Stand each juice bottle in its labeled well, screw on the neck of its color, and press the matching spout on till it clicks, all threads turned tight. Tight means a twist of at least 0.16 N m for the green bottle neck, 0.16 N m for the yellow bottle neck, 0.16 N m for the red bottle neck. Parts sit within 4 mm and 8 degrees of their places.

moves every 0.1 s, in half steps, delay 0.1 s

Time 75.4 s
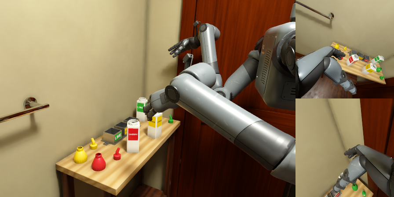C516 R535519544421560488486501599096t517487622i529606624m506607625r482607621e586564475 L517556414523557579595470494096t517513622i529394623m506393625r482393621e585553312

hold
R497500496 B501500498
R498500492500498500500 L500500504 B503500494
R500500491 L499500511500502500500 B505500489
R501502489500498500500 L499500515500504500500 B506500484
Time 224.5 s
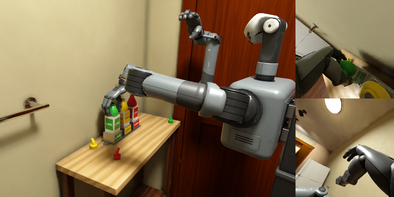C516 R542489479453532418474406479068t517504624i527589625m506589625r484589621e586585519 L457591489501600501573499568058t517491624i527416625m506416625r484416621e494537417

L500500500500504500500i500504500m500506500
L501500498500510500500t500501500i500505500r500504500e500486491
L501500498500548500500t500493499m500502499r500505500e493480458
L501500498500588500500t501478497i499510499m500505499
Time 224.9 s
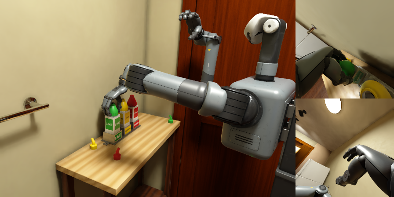C516 R542489479453532418474406479068t517504624i527589625m506589625r484589621e586585519 L457592489500600501576499565053t517489624i527420625m506420625r485421621e494534416

L502500496500606500500t502464492i499516497m500508498
L502500496501610498500t503464491i499519496m500510497
L501500498501610498500t503467492i498521496m500513497r500502500
L499502497503610499500t503472493i498519496m500513497
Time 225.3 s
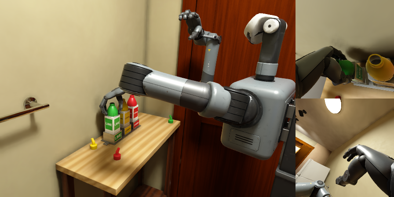C516 R543489479453532418474406479068t517504624i527589625m506589625r484589621e586585519 L458592489501600500600499498049t516484623i527419625m506419625r485425621e491532397

L499502497502608501500t503475495i499516498m500511498r500502500
L499500497500604500500t502480497i499513499m500509499e510496448
L498500499501598498500t502484498i499511499m500507499
L498500499501586498500t501487498i499510499
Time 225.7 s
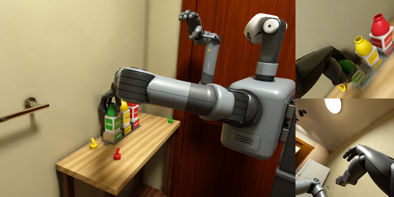C516 R542489479453532418474406479068t517504624i527589625m506589625r484589621e586585519 L458592488501600499561499421049t517485624i527419625m506420625r485427621e493533381

L498502499501582498500t501488499i499509499
L498500499501580498500i499510499
L498500499500582500500t501484498i499511499e486548529
L500500500501564498500t501481497i499512499m500507499
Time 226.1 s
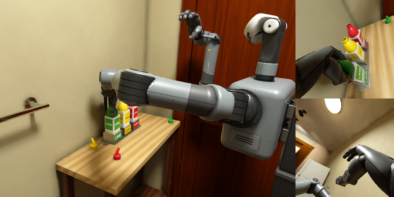C516 R543489479453532418474406479068t517504624i527589625m506589625r484589621e586585519 L458592488501600500511500401050t517486624i527420625m506420625r485427621e492535382

L501502498501532498500t501480497
hold
hold
L500500500
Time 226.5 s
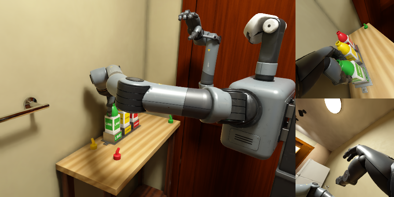C516 R542489479453532418473406479068t517504624i527589625m506589625r484589621e586585519 L458592488501600501482501402049t517486624i527420625m506420625r485427621e490541386

Lt501484498i499510499m500506499
Lt500493500i500504500m500503500
L500500500500498500500t500501500i500499500m500499500
L501500498500496500500t500501500i500499500r500499500
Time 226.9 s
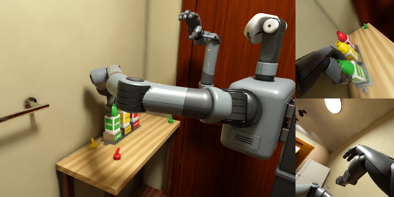C516 R542489479453532418473406479068t517504624i527589625m506589625r484589621e586585519 L457592488501600500482501402050t516486624i527420625m506420625r485427621e490541386

L499500497499494502500t500501500i500498500m500498500r500497500
L500500500498470499500t500502500i500498500m500498500r500496500
L500500500498438499500t500503500i500497500m500497500r500496500
L501498498499420502500m500497500
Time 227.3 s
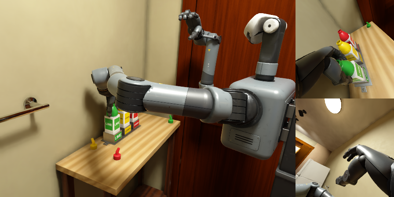C516 R542489479453532418474406479068t517504624i527589625m506589625r484589621e586585519 L457592488501600500493500400055t516488624i527417625m506418625r485424621e491540385

L503498499502416501500i500499500
L504498502502416501500i500501500m500499500e501508489
L503500504500410500500
L501502503500398500500m500501500r500498500
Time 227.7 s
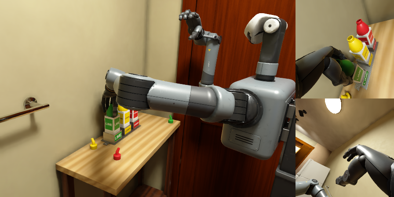C516 R543489479453532418474406479068t517504624i527589625m506589625r484589621e586585519 L458592488501600500551499414059t516491624i527415625m506415625r485422621e492537380

L501500503500390500500
L501498503499390502500r500495500
L499498502499388502500r500495500e493506592
L499500502499388502500e501496598
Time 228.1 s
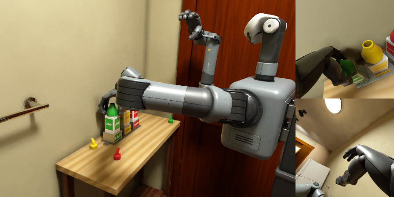C516 R542489479453532418474406479068t517504624i527589625m506589625r484589621e586585519 L458592488501600501597499475059t516491624i527416625m506416625r484420621e490540390

L499500502498390499500t501500500
L501500503498392499500e518488605
L502500501497420501500e519476581
L502496501497462501500
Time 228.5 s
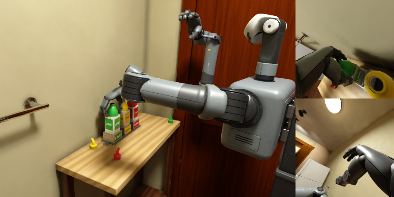C516 R542489479453532418473406479068t517504624i527589625m506589625r484589621e586585519 L457593489501600502584498554059t517491624i527416625m506416625r484416621e492539412

hold
hold
Li500499500m500501500
L500498500t500496500i500504500m500505500r500505500
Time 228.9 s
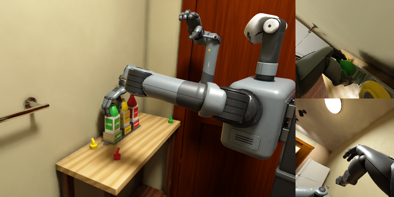C516 R542489479453532418474406479068t517504624i527589625m506589625r484589621e586585519 L457592489500600501573499568059t517491624i527416625m506416625r484416621e494538417

L500496500500502500500e502486496
L501496498500504500500t500496500m500506500r500505500e502482496
L501498498500510500500t500501500m500501500r500504500e501482489
L500500500500546500500t500487499i500507499m500504499r500504500e493484458
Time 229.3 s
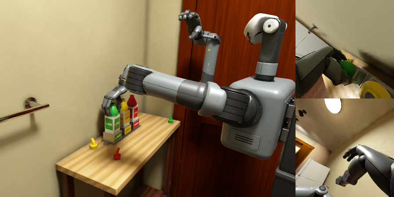C516 R542489479453532418474406479068t517504624i527589625m506589625r484589621e586585519 L457592489500600501575499567053t517489624i527419625m506420625r485421621e494535416

L500500500501588498500t502472495i499514498m500508498
L500502496501606498500t502463490i498520496m500511497
L500500496500610500500t503466491i499519496
L501500498500610500500t503469492i498520496m500513497r500503500
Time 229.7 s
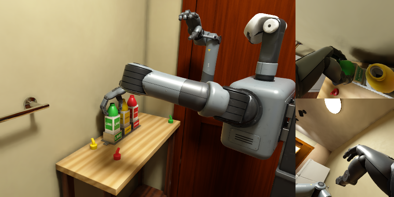C516 R543489479453532418474406479068t517504624i527589625m506589625r484589621e586585519 L457592489501600501598499519049t517485624i527420625m506420625r485424621e491533402

L501500498501610498500t503474494i499518497m500512497
L501500498503608499500t503478496i499515498m500510498e510500423
L501500498503604499500t502484498i499512499m500508499
L499500497501596498500t501488499i499510499m500507499
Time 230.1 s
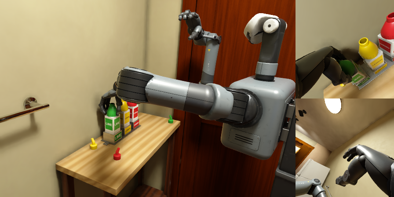C516 R542489479453532418474406479068t517504624i527589625m506589625r484589621e586585519 L458592488501600500574499433049t517485624i527419625m506420625r485427621e492533382

L498500499501586498500t501490499i499508499
L498500499501580498500m500506499
L498500499501576498500t500486498i499509499m500506499
L501500498501570498500t499483498i499512499m500507499e492514527
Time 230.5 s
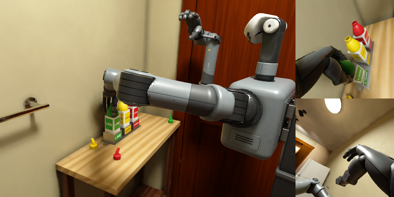C516 R542489479453532418474406479068t517504624i527589625m506589625r484589621e586585519 L458592488501600500527500404050t519487624i527420625m506421625r485427621e492534381

L501500498501556498500t498480497i499513499
L503500499500542500500i499514498m500508498
L503500499498522499500
Lt495482496i499514498
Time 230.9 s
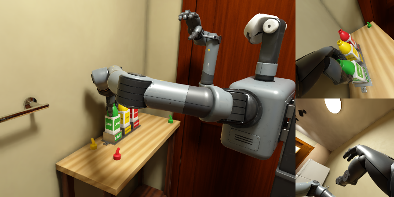C516 R542489479453532418473406479068t517504624i527589625m506589625r484589621e586585519 L457592488501600501486501401049t521485624i527419625m506421625r485427621e491537386

L503500499500504500500
Lt493482497i499513499m500507499
hold
Lt495488498i500508499m500504499
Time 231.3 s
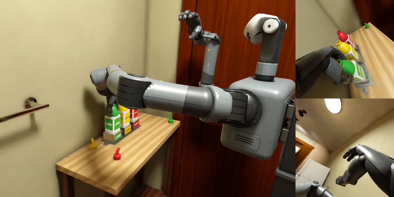C516 R542489479453532418474406479068t517504624i527589625m506589625r484589621e586585519 L457592488501600501484501401049t521486624i527420625m506421625r485427621e491538386

Lt499497500i500502500m500501500
Lt500501500i500499500m500499500r500499500
Lt500501500i500499500m500499500r500498500
L501500498t500502500i500498500m500498500r500497500
Lt500502500i500498500m500498500r500497500
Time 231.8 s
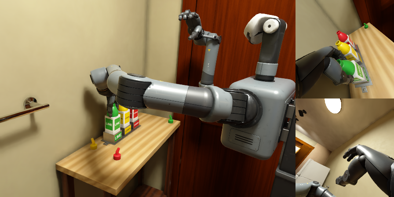C516 R542489479453532418474406479068t517504624i527589625m506589625r484589621e586585519 L457592488501600500482500402053t521488624i527417625m506419625r485426621e491538386

Lt499507500i501494500m500493500r499491500
Lt497506500i501494500m500493500r499487500
hold
Lt497502500i500500499
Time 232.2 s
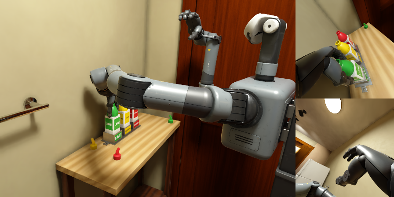C516 R542489479453532418474406479068t517504624i527589625m506589625r484589621e586585519 L457592488501600500482500402066t519494624i527411625m506412625r484413621e491538387

L500498500i500501500
Lt499500500
L500490500
L500466500
L503440495
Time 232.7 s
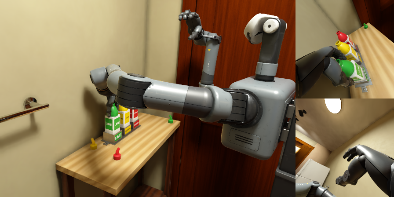C516 R542489479453532418474406479068t517504624i527589625m506589625r484589621e586585519 L457591488501600500482500402066t517495624i527412625m506412625r484412621e491538387

L509422475
L516422454e514466458
L523440428e522468435
L527464412e532476417
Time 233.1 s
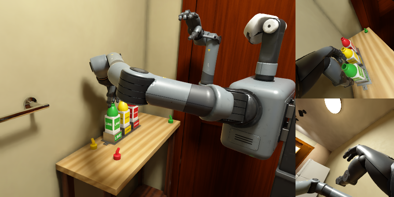C516 R542489479453532418474406479068t517504624i527589625m506589625r484589621e586585519 L459576483501600500482500402066t517495624i527412625m506412625r484412621e493532381

L529486404
L529504404
L528530411
L526554419
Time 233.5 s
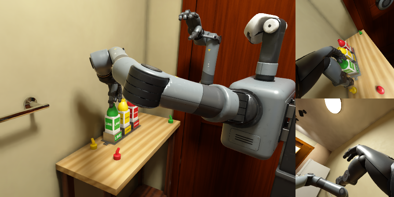C516 R542489479453532418474406479068t517504624i527589625m506589625r484589621e586585519 L466573461500600501482501402066t517495624i527412625m506412625r484412621e503528358

L521574436
L515588456
L509598471
L506600481
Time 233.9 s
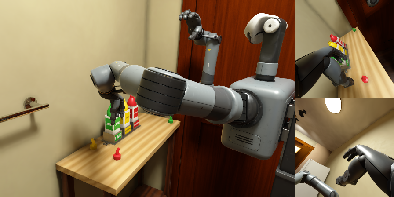C516 R543489479453532418474406479068t517504624i527589625m506589625r484589621e586585519 L469587449501600501482501402066t517495624i527412625m506412625r484412621e508529351

L505592487
L503580490
L500562496
L501546498
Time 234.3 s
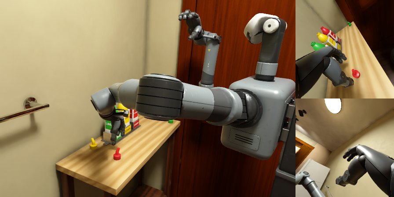C516 R542489479453532418474406479068t517504624i527589625m506589625r484589621e586585519 L470609445501600500482500402066t517495624i527412625m506412625r484412621e506533351

L502522501
hold
L500498500
hold
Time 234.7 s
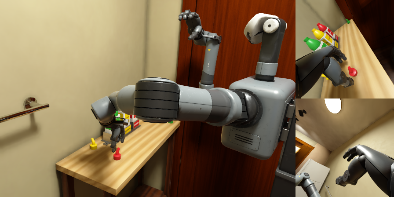C516 R542489479453532418474406479068t517504624i527589625m506589625r484589621e586585519 L470613445501600500482500402066t517495624i527412625m506412625r484412621e506534352

L500506500t499497500i500503500m500504500r500503500
L499522502499500502500t499491500i499509500m500510500r501509500
L499538502t500495500i500502500m500501500r501506500
L500548500t500501500i500500499m500501500r500501500e488508514
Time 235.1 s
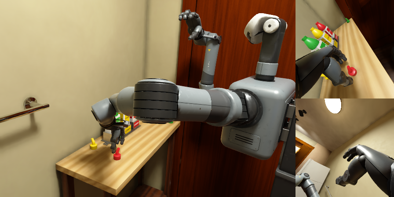C516 R542489479453532418474406479068t517504624i527589625m506589625r484589621e586585519 L470617446500600500482500402054t517489624i527418625m506418625r484418621e505535353

L500550500t500498500i500504500m500504500r500503500
L499540502t500496500m500505500r500504500
L502532501t500496500m500505500
Lt500499500i500501500m500501500
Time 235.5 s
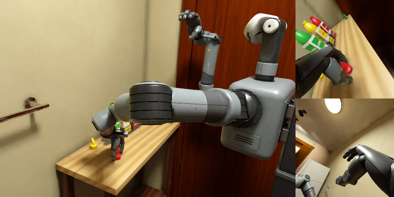C516 R542489479453532418474406479068t517504624i527589625m506589625r484589621e586585519 L470626446500600500482500402050t517487624i526421625m506421625r485421621e503537355

L501504498t501486498i499508499m500505499
Lt500498500i500501500m500501500
hold
Lt500500501i500503500m500503500r500504500
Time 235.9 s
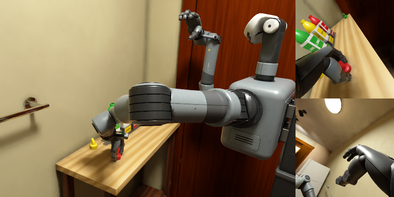C516 R542489479453532418474406479068t517504624i527589625m506589625r484589621e586585519 L470627446500600500482500402040t517481623i526425625m506424625r485422621e502537355

Lt500491500i499510500m500510500r501510500
Lt500488500i499512500m500513500r501513500
Lt500497500i500501500m500501500r501508500
Lt501483495i499508497m500503498r500505499
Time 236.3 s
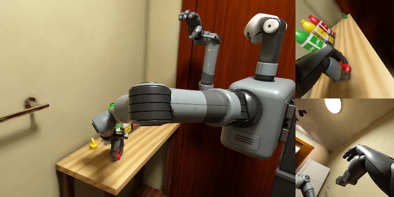C516 R542489479453532418474406479068t517504624i527589625m506589625r484589621e586585519 L470627446500600500482500402027t517476624i525432625m506432625r486433621e502537355

Lt504466487i499517494m500508496
L500492500t506457479i498525490m500514494r500501500
L500468500501498498500t506464484i498523492m500513495
L501440503503496499500t505471488i498521493r500502500
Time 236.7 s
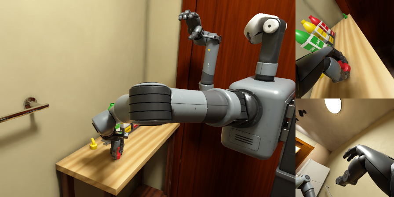C516 R542489479453532418473406479068t517504624i527589625m506589625r484589621e586585519 L470626446500600500482500402023t515471622i525432624m506430625r486435621e502537355

L502418505502492501500t506473490i498520494m500513496
L501402507502490501500t506474490i498519494
L503398511502490501500
L504400518502490501500
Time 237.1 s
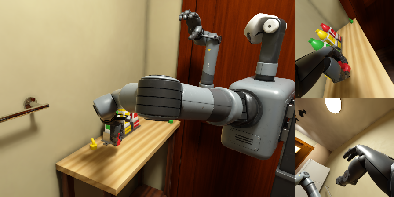C516 R542489479453532418474406479068t517504624i527589625m506589625r484589621e586585519 L470607447500600502488502401024t515471623i525432624m506430625r486437621e507532351

L502402526503488499500
L503404536503488499500t505474491i498518494m500512496
L504410548502490501500m500511496
L504418559502490501500t505475491
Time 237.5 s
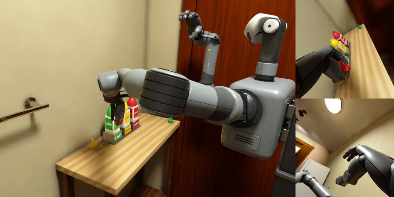C516 R542489479453532418474406479068t517504624i527589625m506589625r484589621e586585519 L471586453499600503497503400024t516472623i525432624m506431625r486437621e509529349

L506428569502488501500
L509438580502488501500i499517495e467494548
L508452589504490500500e463494560
L509466596504490500500t506473490i498519494m500512496
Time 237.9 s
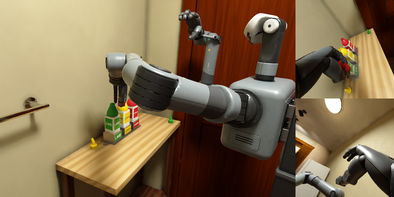C516 R542489479453532418474406479068t517504624i527589625m506589625r484589621e586585519 L473571469498600504505504400024t516472623i525432624m506431625r486437621e503528358

L509480601504488502500t506470488i498520493
L508488602504488502500t506467486i498522492m500513495
L509496601504490502500
L509500601504490502500e478500586
